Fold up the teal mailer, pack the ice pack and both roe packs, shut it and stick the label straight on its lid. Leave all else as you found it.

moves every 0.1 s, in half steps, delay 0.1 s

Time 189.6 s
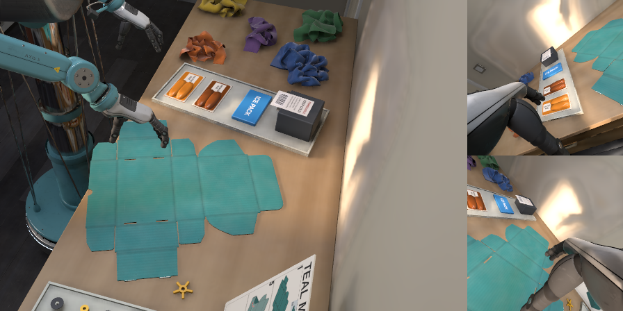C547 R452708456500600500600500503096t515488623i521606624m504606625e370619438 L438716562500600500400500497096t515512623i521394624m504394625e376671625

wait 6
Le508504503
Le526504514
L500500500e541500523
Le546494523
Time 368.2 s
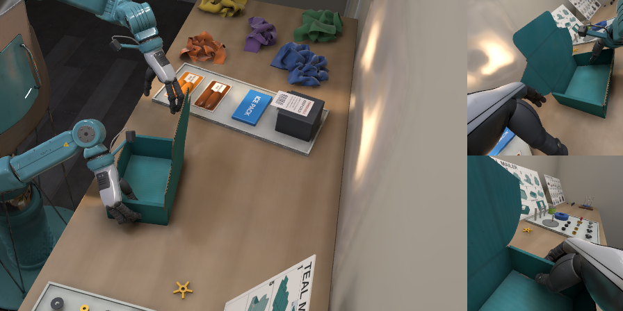C547 R457748434554584501493505400004t517539623i521558625m504557624e366728437 L465723511491599489422500562090t515506624i521401625m504401626e422703594

Rt503517493i499486494m500494497 B537515503
Ri500486495 B524510502
Rt504519492i500486494
Rt504522490i499484493m501493497
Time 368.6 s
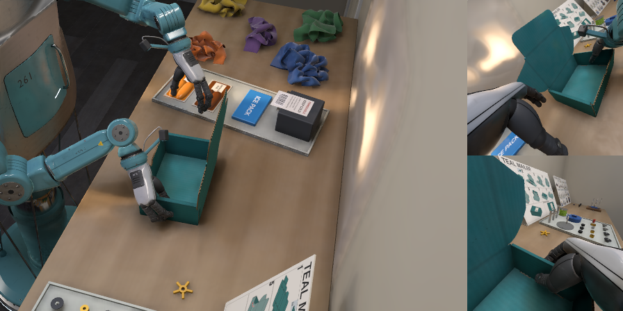C547 R470748436554584501494505400004t517539623i521558625m504557624e378728438 L478724513491599489421500562090t515506624i521401625m504401626e433703595

Rt504525489i499482492m501492497
Rt503518493i499486495m500495498
Rm500495498
hold
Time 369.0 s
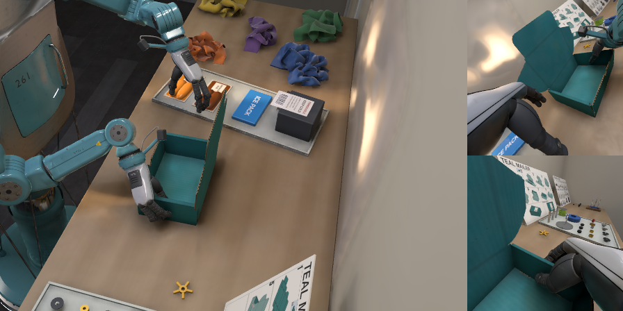C547 R469748436554584501494505400004t517538623i520558625m504557624e378728438 L476723513491599489421500562090t515506624i521401625m504401626e433703595

Rt504519492i500485494m500494497
Rt504518493i500486494m500495498
hold
Rt503518493
hold
R498500501500502500500
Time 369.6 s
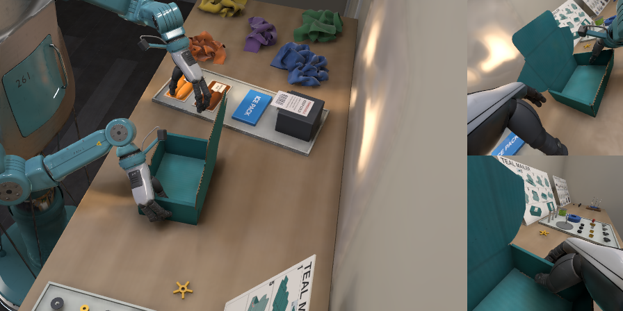C547 R469748436554584501494505400004t517538624i521557625m504557624e378728438 L476723513491599489421500562090t515506624i521401625m504401626e433703595

R496500502500506500500e505498497
R495500503500510500500e509496496
R495500503500512500500e511494495
R495500503500510500500
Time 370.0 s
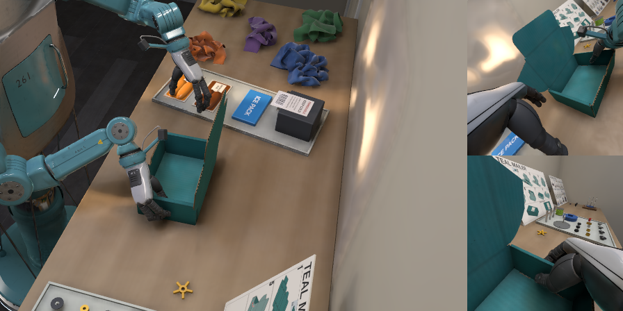C547 R468748436554584497488505401004t517538624i521557625m504557624e380727437 L476723513491599489421500562090t515506624i521401625m504401626e433703595

R496500502500510500500
R496502502500508500500t504520492i499486494m501494497
R498504501
R498508501
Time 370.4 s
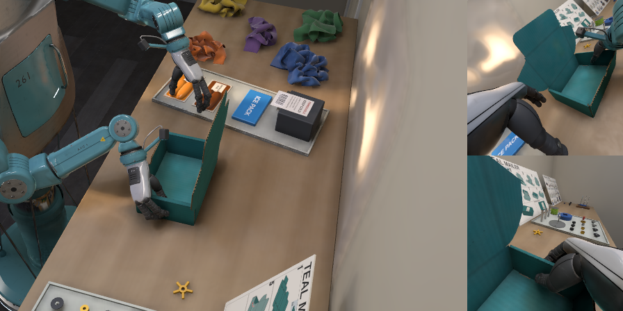C547 R467748436554584494483505402004t517538624i521557625m504557624e380727438 L476723513491599489421500562090t515506624i521401625m504401626e433702595

R500510500t504522491i499484493m500493497
Rt504525489i499482492m500492496
Rt504526487i499481491
Rt504522491i498484493m500493497
